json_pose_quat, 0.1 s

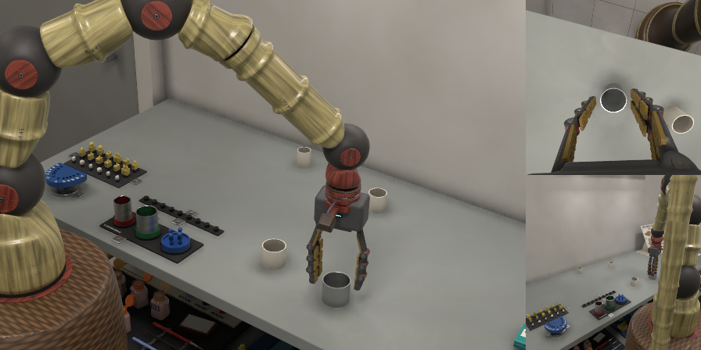R 423 -436 59, -1 1 -100, -23 97 1, 72. Base. Camera -763 -1096 1063, 71 50 -50, 58 -82 0
{"arm": {"position": [0.423, -0.436, 0.059], "rotation": [0.003, 0.117, -0.993, -0.004], "gripper": 0.072}, "base": [0.000, 0.000, 0.000]}

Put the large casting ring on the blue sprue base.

{"arm": {"position": [0.422, -0.436, 0.055]}}
